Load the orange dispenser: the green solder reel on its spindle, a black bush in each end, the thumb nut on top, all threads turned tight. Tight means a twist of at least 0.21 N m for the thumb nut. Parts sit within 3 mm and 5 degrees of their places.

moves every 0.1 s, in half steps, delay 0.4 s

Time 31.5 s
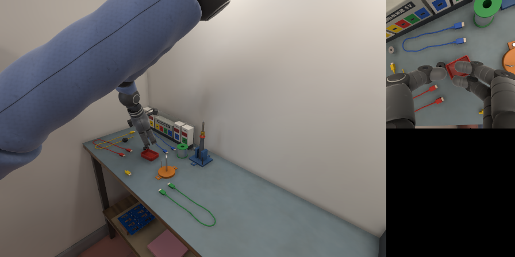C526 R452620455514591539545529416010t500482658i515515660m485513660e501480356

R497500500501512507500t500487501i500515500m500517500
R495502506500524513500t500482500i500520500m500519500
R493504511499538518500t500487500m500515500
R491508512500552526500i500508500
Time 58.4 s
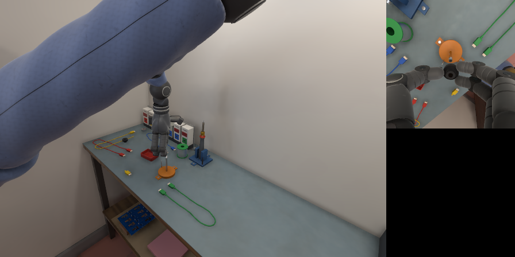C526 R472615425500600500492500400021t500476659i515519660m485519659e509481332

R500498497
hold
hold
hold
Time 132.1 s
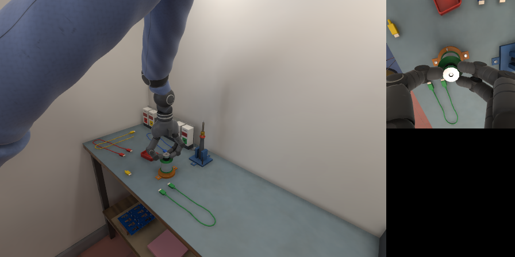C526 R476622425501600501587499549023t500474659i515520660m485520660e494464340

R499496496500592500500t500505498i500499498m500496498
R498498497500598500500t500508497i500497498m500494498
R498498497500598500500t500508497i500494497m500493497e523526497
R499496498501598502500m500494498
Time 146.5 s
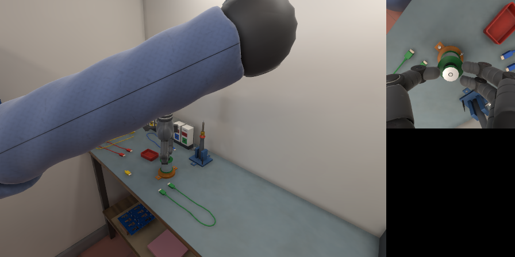C526 R476622425501600500497500600037t500470659i515529660m485529660e520499331

R507426477522470480500
R508430474523466477500
R508436474522468476500
R507444477518472478500
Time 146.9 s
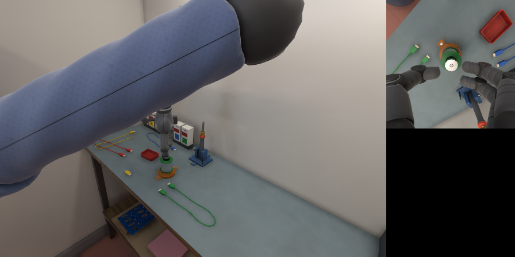C526 R477609423505600507487494599037t500470659i515529660m485529660e518492322

R505452481515476481500
R505464486511482484500
R503476490507488489500
hold
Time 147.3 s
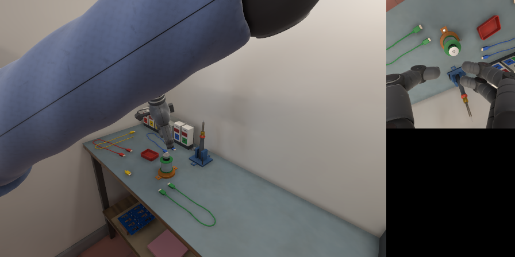C526 R479596419518595526462483591037t500470659i515529660m485529660e514484305

hold
hold
hold
hold
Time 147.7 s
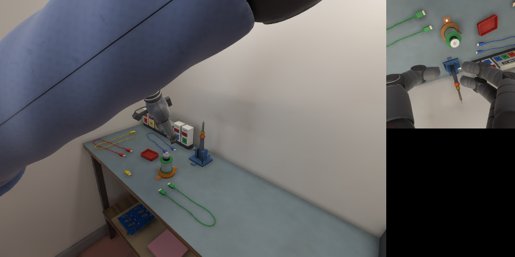C526 R480590417523591534452481586037t500470659i515529660m485529660e512482298

R496496501
hold
hold
hold
hold
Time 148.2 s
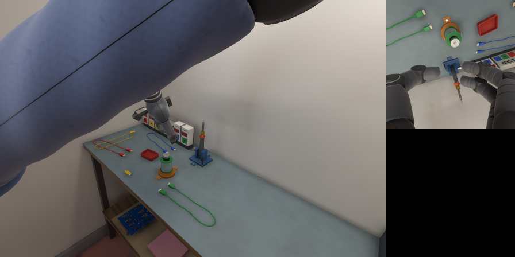C526 R480590417523591533452481586037t500470659i515529660m485529660e512482298

hold
hold
hold
hold
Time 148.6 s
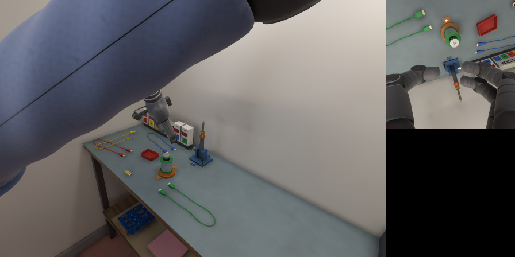C526 R480590417523591533452481586037t500470659i515529660m485529660e512482299

hold
hold
hold
hold
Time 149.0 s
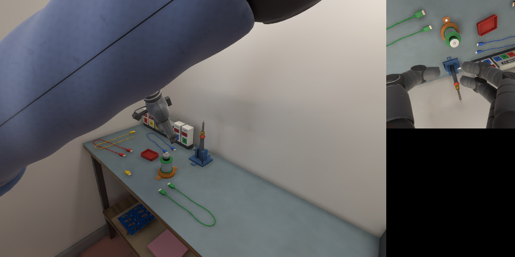C526 R480590417523591533452481586037t500470659i515529660m485529660e512482299

hold
hold
hold
hold
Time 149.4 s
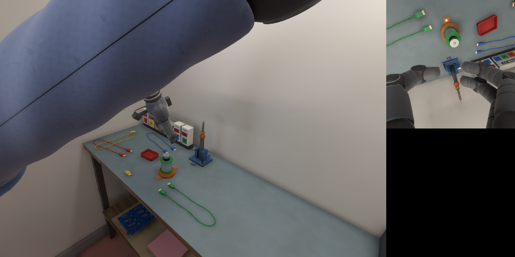C526 R480590417523591533452481586037t500470659i515529660m485529660e512482299

done
